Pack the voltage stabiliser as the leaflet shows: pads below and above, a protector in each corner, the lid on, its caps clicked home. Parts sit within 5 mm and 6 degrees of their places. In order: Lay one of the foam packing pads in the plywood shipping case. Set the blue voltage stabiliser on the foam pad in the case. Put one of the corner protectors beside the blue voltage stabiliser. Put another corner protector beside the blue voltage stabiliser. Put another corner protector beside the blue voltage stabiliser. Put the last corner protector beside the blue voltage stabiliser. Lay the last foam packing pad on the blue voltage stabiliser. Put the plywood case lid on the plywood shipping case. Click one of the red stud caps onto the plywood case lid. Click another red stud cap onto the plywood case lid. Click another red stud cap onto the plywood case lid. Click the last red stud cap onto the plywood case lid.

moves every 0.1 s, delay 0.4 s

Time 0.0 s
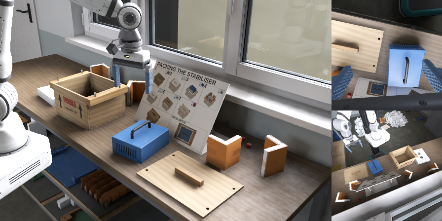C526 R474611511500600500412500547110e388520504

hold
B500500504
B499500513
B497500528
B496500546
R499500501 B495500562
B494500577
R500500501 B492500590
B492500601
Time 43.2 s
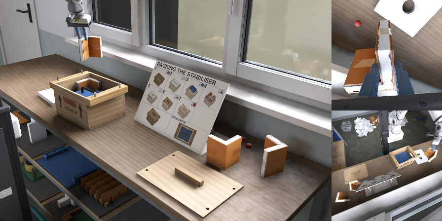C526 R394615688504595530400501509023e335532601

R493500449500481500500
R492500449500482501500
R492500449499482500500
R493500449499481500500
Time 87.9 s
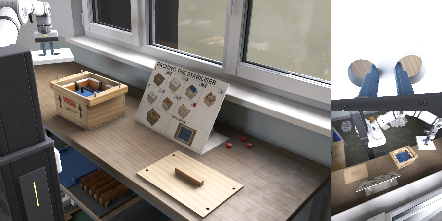C526 R351630676502600498405501468023e354560585

R513465464499514500500
R522476458499514500500
R528487456498512500500
R531495456498511500500
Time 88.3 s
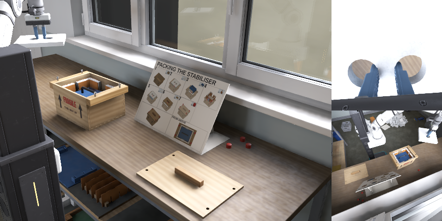C526 R348609669502600496401501484023e354551577

R532498456499511500500
R533499455499510500509
R533500456499510500500
R533500457498511500500
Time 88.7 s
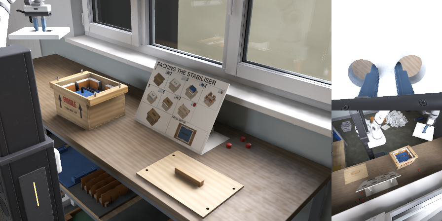C526 R358600651501600494400501503023e359536560

R533501457498511500500
R535507460499511500500
R537514466499512500500
R537525477498514500500
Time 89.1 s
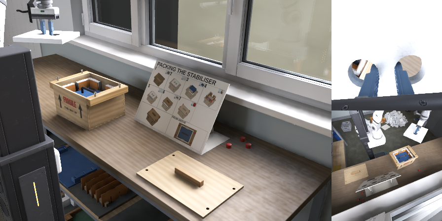C526 R372600633499600493402500519022e364527544

R535535489498514500500
R531542501499513500500
R527545510499511500500
R524546515499510500500
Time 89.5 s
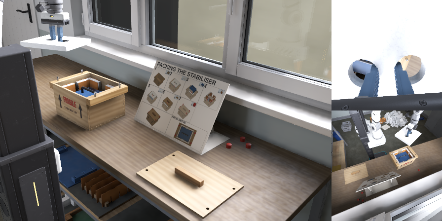C526 R388605617497600492407500536022e368524535

R523546517500510500500
R522544517500510500500
R520540515500510500500
R515532512500508500500
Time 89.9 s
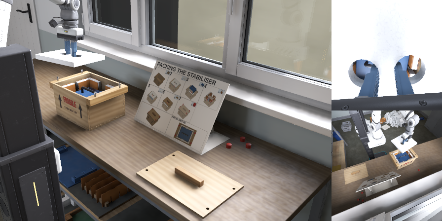C526 R400623618495599490415501552022e375529546

R510522508500505500500
R505510504
hold
hold
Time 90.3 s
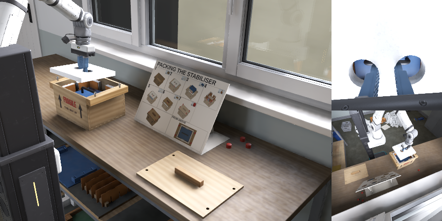C526 R409641625493599490423501564022e382538558

hold
R501503501
R501507503
R501510502
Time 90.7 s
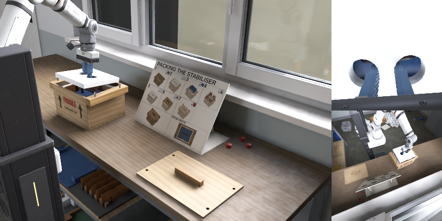C526 R411645627493599491425501566022e383539560

R500512501
R500512499
R500512500501500499500
R500512500503500497500
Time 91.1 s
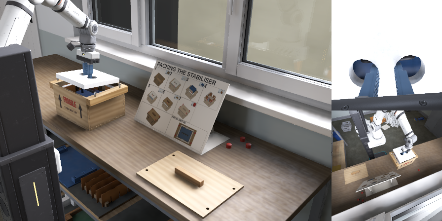C526 R411647628493599491425501566022e384541561

R500511500506500495500
R500510500506500495500
R499508500505500496500
R499504500503500497500
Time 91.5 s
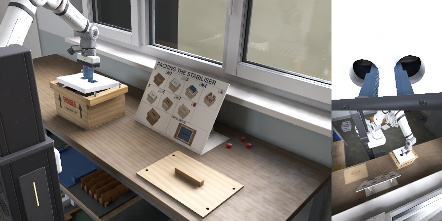C526 R411652628494599491425501566022e384542563

R500501500
hold
hold
hold
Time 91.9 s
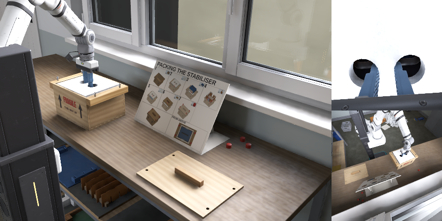C526 R411656628500600499425500566022e383540561

R500499500500500500520
hold
R500500500
hold
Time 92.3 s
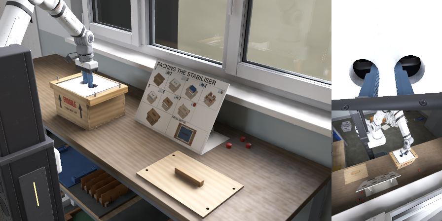C526 R411656628501600500425501566022e383540561

hold
hold
hold
hold
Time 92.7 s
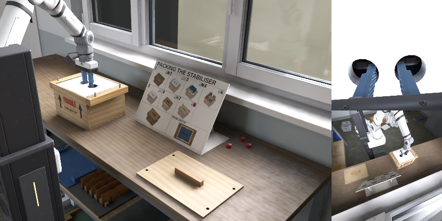C526 R411656628501600500425501566041e383540561

R500489500
R501477498500499500504
R508469489500496500500
R517468479500493500500
R526474469500490500500
R531481462500488500500
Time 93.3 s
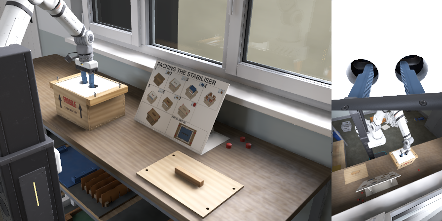C526 R411654628501600500425501566042e382538559

R534489459500487500500
R535495458499486500500
R535501458499486500500
R535505458500486500500
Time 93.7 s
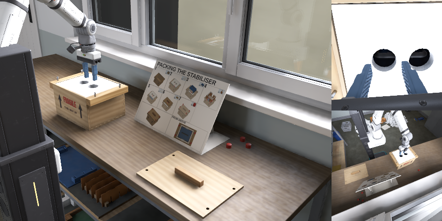C526 R420642618501600500418500557046e383532548

R535509458500486500500
R534511458499486499500
R534513458499487499500
R534513459500487499500
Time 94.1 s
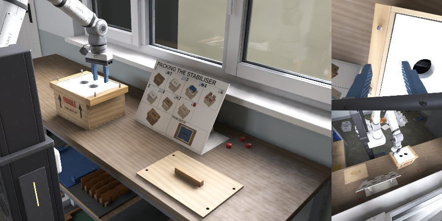C526 R435640600500600500408500539046e388529539

R535513459500486500500
R535512459499486500500
R534512458499487499500
R534513458500487499500
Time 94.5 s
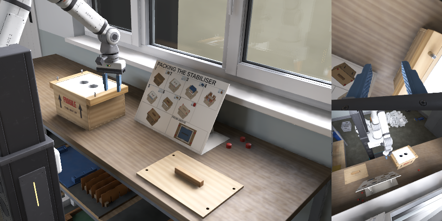C526 R450645582500600500402500520046e395530533

R534513459500487499500
R535513459499486500500
R534512459499486500500
R534512459500487499500
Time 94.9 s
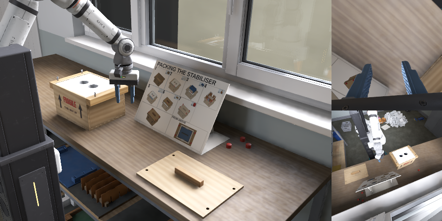C526 R464651565500600500400500500046e405533528

R534512459500487499500
R534513458499486499500
R534513458499486500500
R534513459500487500500
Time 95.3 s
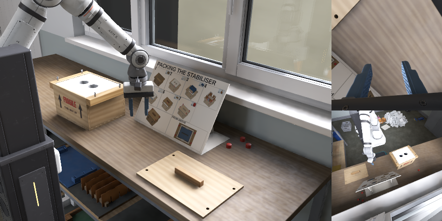C526 R480656547500600500402500480046e415537522

R535512459500487499500
R534512459500487499500
R534512459500487499500
R534513459500487500500
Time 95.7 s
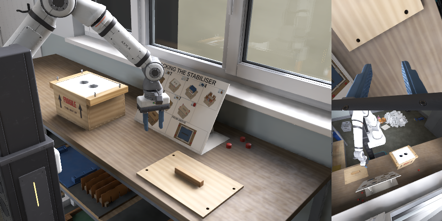C526 R494661530500600500408500460046e426545515

R533513460499487500500
R530511463499488499500
R523508472500490499500
R516505481500493499500
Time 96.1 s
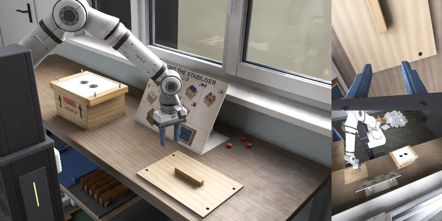C526 R509667512500600501418501443046e436555506

R509503490
hold
hold
hold
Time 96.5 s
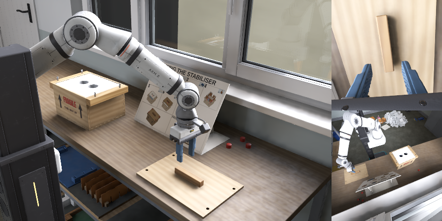C526 R521671498500600500428500431046e443564500

hold
R500508501
R500517501
R500523500
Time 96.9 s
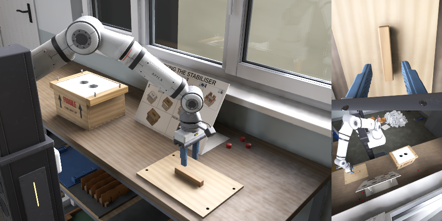C526 R523671497501600500429501430046e443564500

R500523500
R500522500
R500521501
R500518500
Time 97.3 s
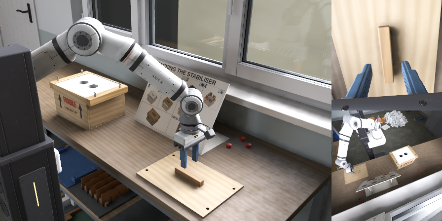C526 R523676497501600500429501430046e445567500

R500515500
R500509500
hold
hold
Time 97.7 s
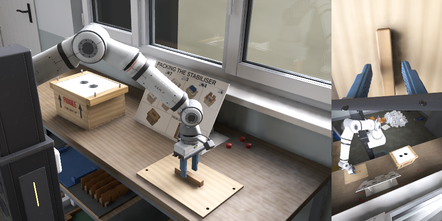C526 R523686497501600500429501430046e448573500

R500499500500500500460
R500500500500500500460
R500500500500500500460
R500500500500500500462
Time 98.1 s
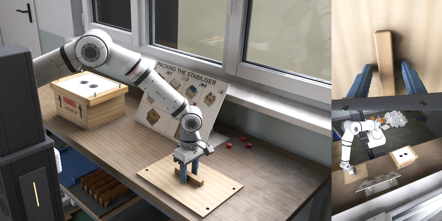C526 R523689497501600500429501430046e449574500

hold
hold
hold
hold
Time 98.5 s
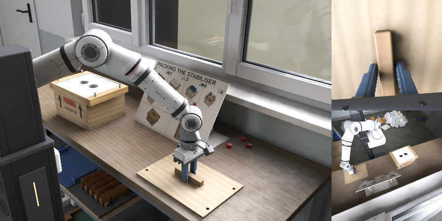C526 R523689497501600500429501430022e449574500

R499489501
R496478504
R488471515
R478470527
R472471535500499500500
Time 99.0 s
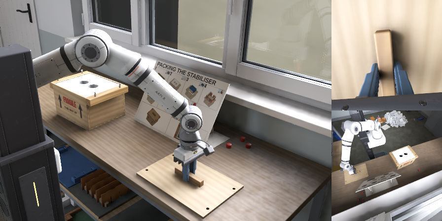C526 R523688497501600500429500430022e448573500

R469472537
R469473537500499501500
R469474537
R469474537
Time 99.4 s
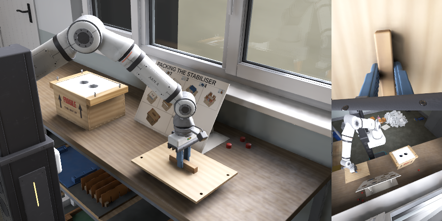C526 R515676507501600500429501429022e441561505

R468474537
R469473538500499500500
R469473538
R469474537
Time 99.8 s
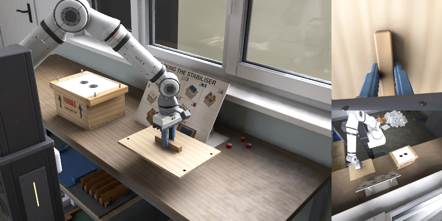C526 R501666522501600500430500429022e430548513

R469474537
R469474537
R469473538500499500500
R469474538
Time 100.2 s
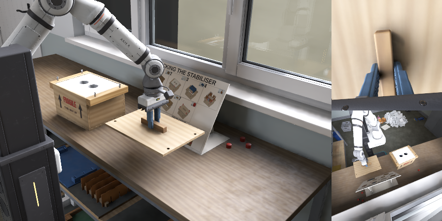C526 R488655538501600500430501428022e417538519

R469474537501499501500
R470474537
R470473537
R469474538500499500500
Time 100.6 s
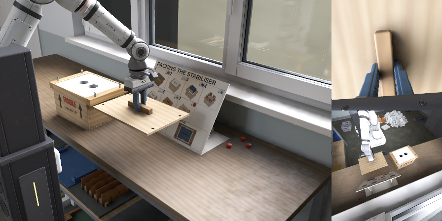C526 R474644553501600499431501428022e405531523

R469475538
R469477538
R468480539
R467486541500499500500
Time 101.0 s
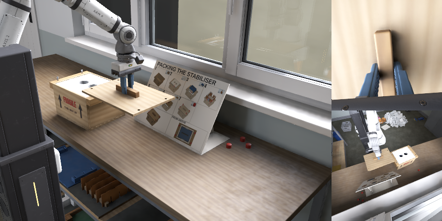C526 R461634569501600500432501427022e394527526

R466492542
R466500542
R466506541501499501500
R467512540
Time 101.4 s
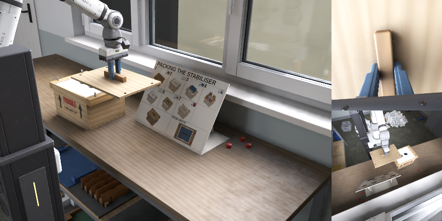C526 R447626585501600500432501427022e386525529

R468515540
R468518540500499500500
R468518539
R469518538
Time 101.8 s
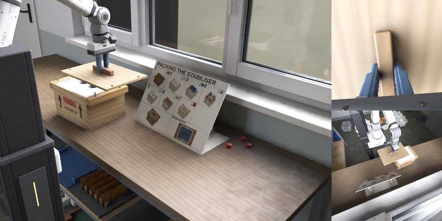C526 R432628602501600500433501426022e383527536

R472516535
R478513527
R485508518
R493503509
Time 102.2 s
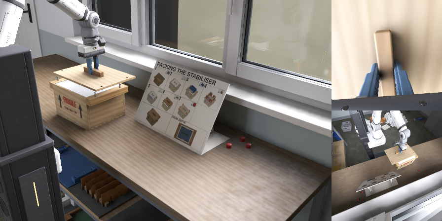C526 R418636619501600500433500426022e381531548

R498500503
hold
hold
R500501499
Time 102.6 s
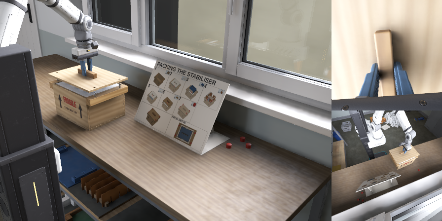C526 R411641627501600500433501425022e380534554

R501504499
R501506499
R500507500
R500507500
R500506500
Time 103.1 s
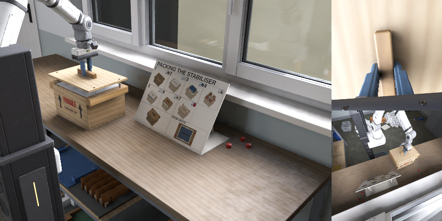C526 R411642627501600500433501425022e380535554

R500503500
hold
R500499499
hold
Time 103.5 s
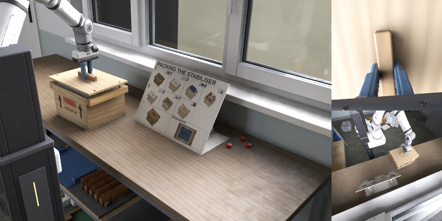C526 R411645627501600500433501425022e381536556

hold
R500501500
R500505500
R500507500
